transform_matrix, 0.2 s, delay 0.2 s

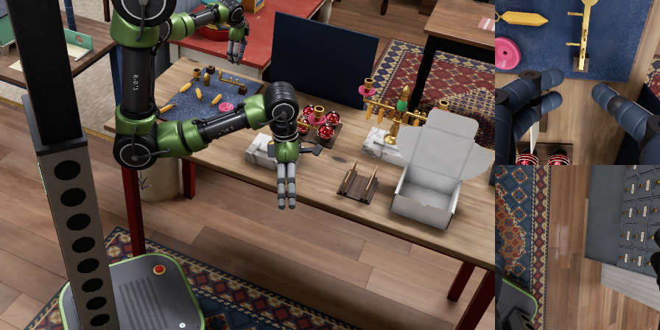R 345 -411 309, -17 -61 -77, -51 -62 60, 126, tips 0 -75 146, 12 74 147, -12 74 147. L 596 448 166, 2 -3 -100, 77 64 -1, 25, tips 0 21 145, 12 -21 147, -12 -21 147. Base. Camera -175 -1187 1221, 34 67 -66, 91 -42 5
right matrix: 0.845 -0.507 -0.170 0.345 -0.494 -0.618 -0.611 -0.411 0.205 0.600 -0.773 0.309; gripper: 0.126; thumb: 0.000 -0.075 0.146; index: 0.012 0.074 0.147; middle: -0.012 0.074 0.147
left matrix: -0.641 0.768 0.021 0.596 0.767 0.641 -0.034 0.448 -0.039 -0.005 -0.999 0.166; gripper: 0.025; thumb: 0.000 0.021 0.145; index: 0.012 -0.021 0.147; middle: -0.012 -0.021 0.147
base: 0.000 0.000 0.000

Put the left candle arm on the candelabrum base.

right matrix: 0.845 -0.508 -0.169 0.343 -0.494 -0.618 -0.611 -0.411 0.206 0.599 -0.774 0.310
left matrix: -0.642 0.767 -0.015 0.593 0.767 0.641 -0.042 0.464 -0.023 -0.039 -0.999 0.164; thumb: 0.000 0.022 0.145; index: 0.012 -0.020 0.147
